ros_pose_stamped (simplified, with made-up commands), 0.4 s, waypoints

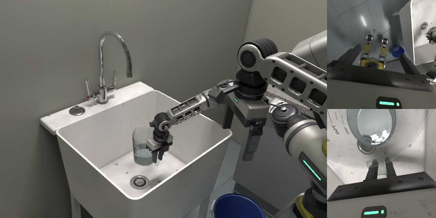R 402 -517 690, 4 -7 -100, -89 -46 0, 22. L 341 -22 1175, 0 0 -100, 0 -100 0, 110. Camera 663 497 1604, -22 -82 -53, -97 21 7
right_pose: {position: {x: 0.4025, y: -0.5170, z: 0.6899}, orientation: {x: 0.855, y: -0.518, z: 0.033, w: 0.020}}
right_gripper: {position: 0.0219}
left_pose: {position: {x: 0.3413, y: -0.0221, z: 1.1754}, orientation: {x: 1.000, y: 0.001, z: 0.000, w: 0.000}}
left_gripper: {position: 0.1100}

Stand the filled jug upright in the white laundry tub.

right_pose: {position: {x: 0.3571, y: -0.5203, z: 0.6575}, orientation: {x: 0.841, y: -0.539, z: 0.038, w: 0.021}}
right_gripper: {position: 0.0003}
left_pose: {position: {x: 0.3412, y: -0.0216, z: 1.1754}, orientation: {x: 1.000, y: 0.001, z: 0.000, w: 0.001}}
